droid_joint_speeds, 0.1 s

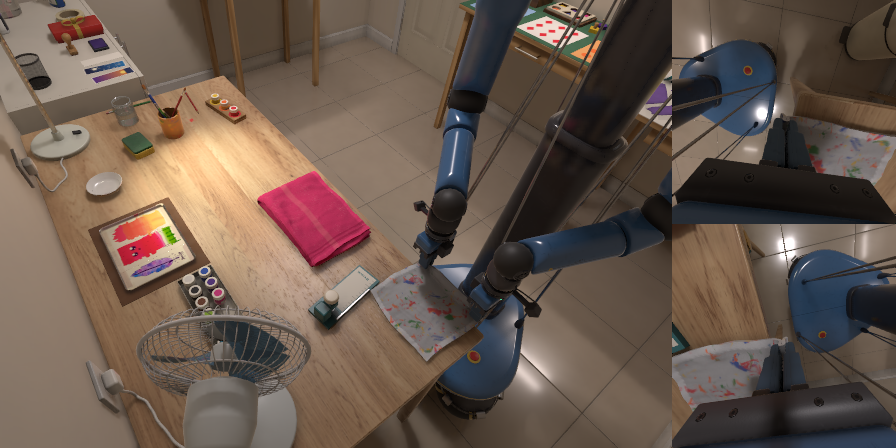R joints -38 -15 98 0 -83 -50, 275 -63 778, 0 -1 -100, -100 2 0, 7. L joints -25 -20 101 0 -81 -66, 280 120 778, 0 0 -100, 100 -2 0, 7. Torso joints 776. Base. Camera 876 264 1656, -42 -49 -76, -80 60 5

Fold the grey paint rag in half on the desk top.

[-0.09, -0.02, 0.02, 0.00, 0.00, 0.09, 0.94, -0.03, -0.06, 0.05, 0.00, 0.01, 0.03, 0.94, 0.000, 0.000, 0.000, 0.00]
